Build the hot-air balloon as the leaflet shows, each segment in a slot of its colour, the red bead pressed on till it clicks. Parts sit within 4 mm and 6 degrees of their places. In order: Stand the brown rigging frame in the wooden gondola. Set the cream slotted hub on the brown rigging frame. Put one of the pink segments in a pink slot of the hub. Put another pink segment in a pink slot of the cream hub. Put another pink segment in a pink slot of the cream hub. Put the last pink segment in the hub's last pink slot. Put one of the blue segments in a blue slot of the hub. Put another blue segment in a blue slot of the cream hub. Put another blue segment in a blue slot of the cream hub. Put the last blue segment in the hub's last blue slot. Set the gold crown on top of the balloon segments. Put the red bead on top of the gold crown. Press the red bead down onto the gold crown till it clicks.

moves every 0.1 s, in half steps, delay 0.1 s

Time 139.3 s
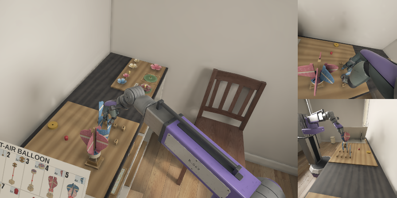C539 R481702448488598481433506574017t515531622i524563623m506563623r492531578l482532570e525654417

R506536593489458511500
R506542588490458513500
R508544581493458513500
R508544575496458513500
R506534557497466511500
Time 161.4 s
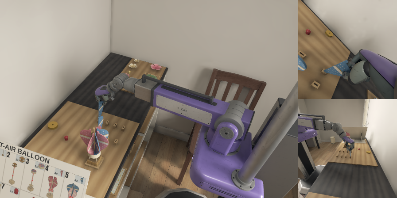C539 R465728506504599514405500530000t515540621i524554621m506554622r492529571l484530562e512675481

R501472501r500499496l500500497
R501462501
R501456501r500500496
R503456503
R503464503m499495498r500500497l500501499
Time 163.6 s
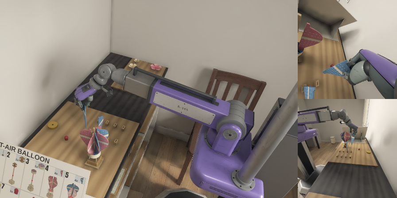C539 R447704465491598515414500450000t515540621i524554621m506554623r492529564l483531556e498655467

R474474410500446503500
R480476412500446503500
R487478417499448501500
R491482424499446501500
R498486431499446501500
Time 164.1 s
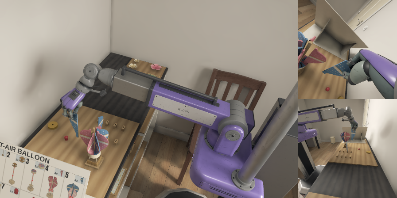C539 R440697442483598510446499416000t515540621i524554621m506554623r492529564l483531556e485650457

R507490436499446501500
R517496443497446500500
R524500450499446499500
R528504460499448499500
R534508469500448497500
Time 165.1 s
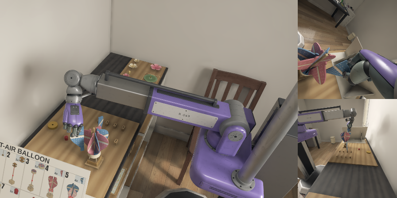C539 R451699420483598492538499407000t515540621i524554621m506554623r492529564l483531556e471652445

R535516518501486499500
R523510514501496499500
Rt500509496i499495498
hold
hold
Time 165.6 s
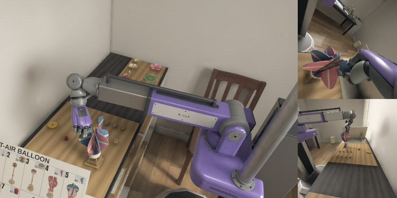C539 R458703423486599491551499414000t515540621i524554621m506554623r492529564l483531556e472655446

R504500499
R504502499
R504506499
R503506500
R503506503
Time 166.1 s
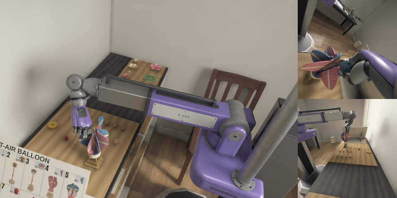C539 R458704422487599491551499414000t515540621i524554621m506554623r492529564l483531556e473655445

R503504503
hold
R501504501
hold
hold
R503494503
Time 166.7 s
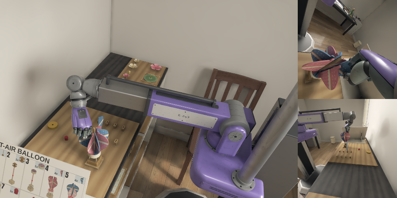C539 R458705422487599491551499414000t514540621i524553621m506554623r492529564l483531556e472656445

R503488503t503510497
R504488501
R503492500
hold
R501498501
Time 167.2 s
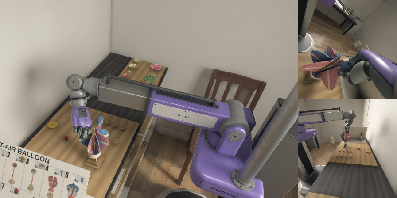C539 R458704422487599491551499414000t515540621i524554621m506554623r492529564l483531556e473655445

hold
R503498503500500503500
R503498503499502507500
R504498501499504507500i498494498
R504498501499502504500
hold
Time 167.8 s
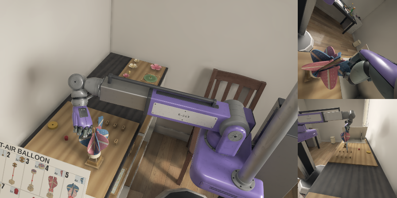C539 R458704422483598491549500413000t515540622i524554621m506554623r492529564l483531556e475655446

hold
R503500503
R503500506
R503502506
R503506503
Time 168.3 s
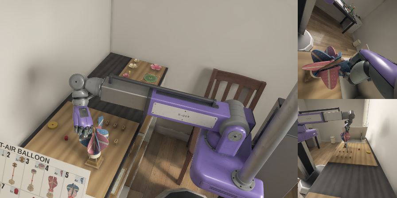C539 R458704423483598490550500413000t515540622i523554621m506554623r492529564l483531556e475655446

R504508501
R504506501
R501502501
hold
hold
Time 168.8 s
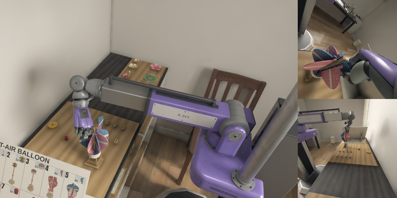C539 R458706423483598490550500413000t515540622i523554621m506554623r492529564l483531556e475657446

hold
hold
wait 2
R503506503
R504516501
R503520500
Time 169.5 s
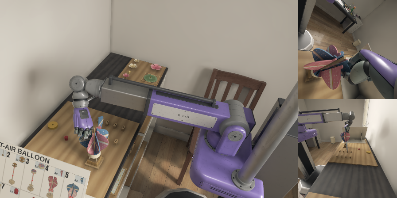C539 R458707423483598490550500413000t515540622i523554621m506554623r492529564l483531556e475657446

R501518501t501507497i499495498m500496498
R501510501t500502499i500498499m500499499
Rt500499500i500501500m500501500r500500499
Rr500500501
R503500503t500499500i500501501m500501500r499500500
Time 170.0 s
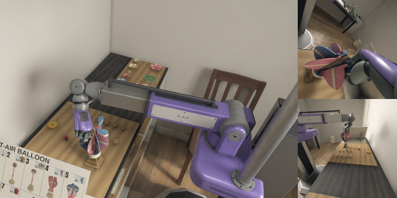C539 R458710423483598490550500413001t514539622i523555621m506555623r492529564l483531556e475660446

Ri500501501m500501500r500500499
Rt501497500i500503501m500503500r500500499
Rt501496500i500503501m500504500
Ri500503501m500505500r500500503l500500502
Rt500498500r500499506l500499506
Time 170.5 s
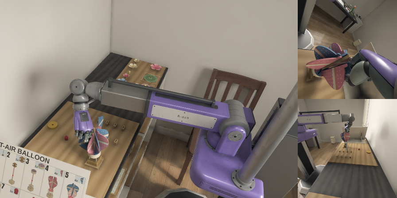C539 R459710423483598490550500413008t515535622i523558622m506558623r492529564l483531557e475661446

Rt500499500i500502500r499501509l500500510
Ri500502500l500500505
Rm501501500l500500505
Rr500501503l500500504
Rr500501503
Rr500501503
Rl500501502
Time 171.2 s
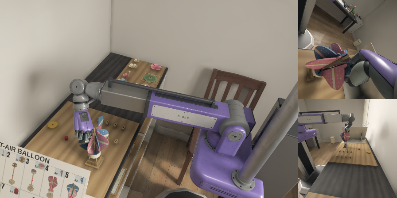C539 R459710423483598490550500413012t515534622i523561623m507562623r492531577l482530568e475661446

R503494500
R506478503
R509460506500502500500l500501502
R509454508496508499500
R503458508493518499500
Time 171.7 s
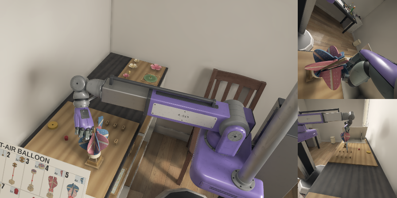C539 R459705423483598490549500413012t515534622i523561623m507562623r491531578l482531570e476657447

R497470511493532499500l500501501
R492482511493542499500t500498500i500502500m500502500
R490488513493548499500t500497500i500503500
R489488514493550499500
R490488516493550499500
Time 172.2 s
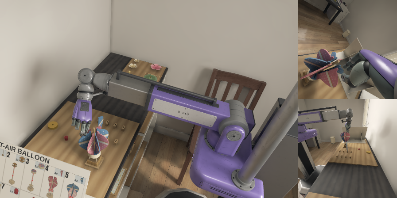C539 R457699426481598490517493402016t515532622i523563623m507564623r491531578l482532570e482653452

R492490520493550496500
R493490521491548494500
R493492524490548496500
R495494525489548494500
R497496528486546492500
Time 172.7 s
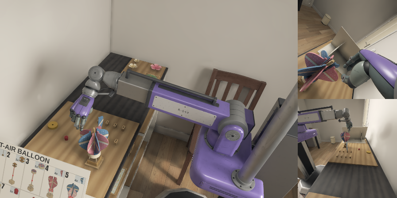C539 R455697431482598491473486405018t515531622i523564623m507564623r491531578l482532570e491653456

R499498530483544492500
R500500534482546490500
R502504538483544489500
R506506540483542486500
R509510545481542485500
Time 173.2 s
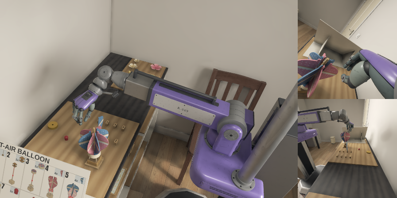C539 R454698439486597482436478426018t515531622i523564623m507564623r491531578l482532570e499656462

R512512548481542485500
R515516554480542483500
R517518556480542480500
R522522561480540480500
R525526563481540479500
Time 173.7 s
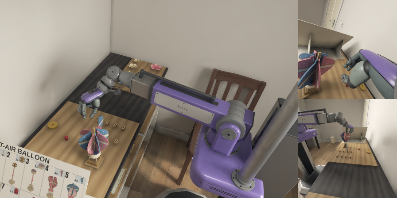C539 R458702452493594468410480460018t515531622i523564623m507564623r491531578l482532570e507661471

R529530568481540479500
R530534572483540478500
R535536576484540479500
R536540580486542480500
R536538578486544486500
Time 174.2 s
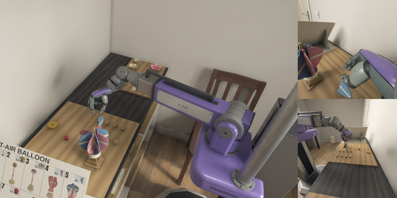C539 R465711470496589454400495498018t515531622i523564623m507564623r491531578l482532570e515667483

R536536569487542490500
R529526551491534494500
R517516528497526500500
R509506511500514503500
R503500503
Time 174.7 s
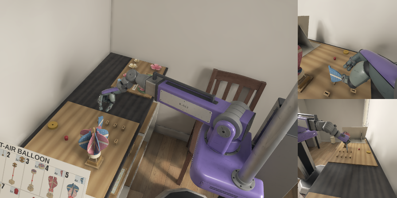C539 R471718484486585449404501529018t515531622i523564623m507564623r491531578l482532570e526674489

hold
hold
hold
hold
R500512492t500503500i500499500m500497500
R497526483i500497500
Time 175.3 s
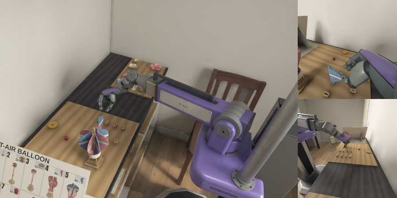C539 R471718484485585449404500529018t515531622i523564623m507564623r491531578l482532570e526674489

R496536476t500501500i501500500m499500500
R494538477t500505499i500499500m499498499r500500498l501500499
R497532480t500501500m500499500r500500499l501500500
R497526483i500501500m500499500
R499514490t500504499i500498500m500497500r500499498l500500499
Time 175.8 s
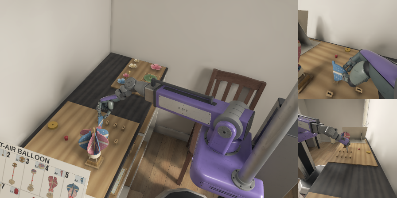C539 R470727478485585449404500529011t515535621i523562623m506561623r492531578l482532570e525681485

Rt501509497i499495499m500495498r500499496l501499496
Rt501510496m500495498l502499496
Rt500497501i500501500m500500501r500501502l500501502
Rt499493502i501500500m500503501
hold
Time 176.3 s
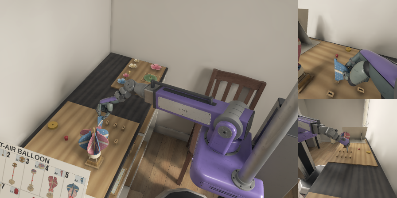C539 R470728477485585449404500529004t516540620i523560622m506558622r492531576l482532568e525683484

Rt500497501i500499500
hold
hold
Ri500497499
Ri500496499
hold
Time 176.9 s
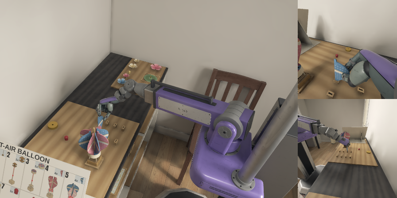C539 R470728477485585449404500529009t515535622i523558622m506560623r492532578l482533570e525683484

Ri500502500
Ri500501500
hold
Ri500503501
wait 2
Ri500499500
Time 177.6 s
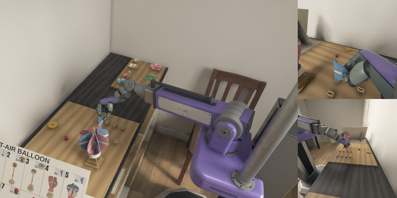C539 R470728477485585449404500529010t515535622i523560622m506560623r492532578l482533570e525683484

Ri500497499
Ri500497499
Ri500497499
Ri500502500
Ri500503501
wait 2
Ri500499499
